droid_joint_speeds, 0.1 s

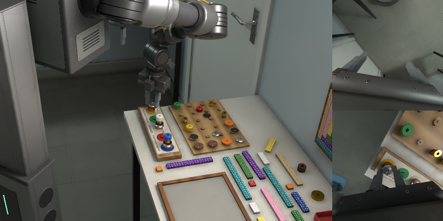R joints 66 19 -109 88 -59 -20 -23, 445 -137 62, 0 6 -100, -1 -100 -6, 28. L joints 38 -6 -6 65 -3 -103 11, 633 172 170, 0 0 -100, 0 100 0, 110. Torso joints 888. Camera -801 -832 1010, 73 37 -57, 48 -88 3

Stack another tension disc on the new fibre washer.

[-0.02, -0.14, -0.05, -0.14, -0.10, -0.05, 0.07, 1.00, 0.00, 0.00, 0.00, 0.00, 0.00, 0.00, 0.00, 0.00, 0.000]
